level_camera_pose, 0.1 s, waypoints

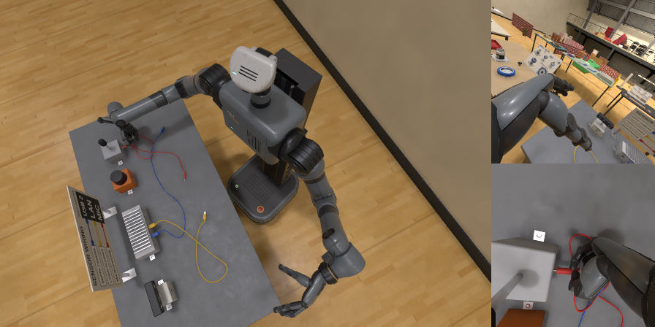R -664 1250 590, 2 61 -79, 2 79 61, 0, tips 15 39 106, 24 53 110, 6 44 69, -13 40 61. L 75 886 -68, -89 44 11, 13 2 99, 96, tips 17 13 122, 29 -106 123, 6 -107 125, -18 -107 121. Base. Camera 1287, -3 93 36, 100 4 0
R334813398502561421502579561000t500500500i500500500m500500500r500500500 L519721233411544511513502599096t500500500i500500500m500500500r500500500 B500500500

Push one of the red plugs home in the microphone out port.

R332812396502561421501579561000t505514492i499484488m500500498r500500498 L518722233411544511513502599096
